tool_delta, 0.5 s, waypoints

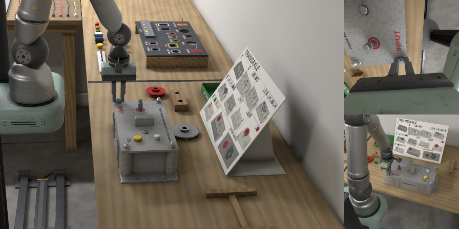R -132 839 1736, 0 100 0, -99 0 -17, 16. Camera 957, 3 46 89, 100 -6 0

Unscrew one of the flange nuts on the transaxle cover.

R498500500500500393511
